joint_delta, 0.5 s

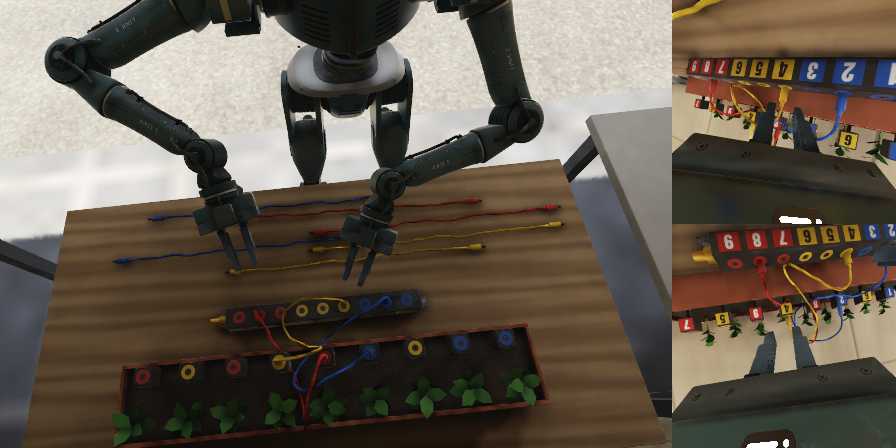R joints 53 72 -76 126 13 -42 70, 505 -242 1019, 84 22 -50, -26 97 0, 24. L joints 45 22 -79 98 -3 -50 65, 526 -37 913, 77 -41 -50, 47 88 0, 24. Torso joints 471. Base. Camera 754 -61 1729, -40 0 -92, 9 100 -4

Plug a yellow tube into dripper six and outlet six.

L496514502531500483498500 B500500500
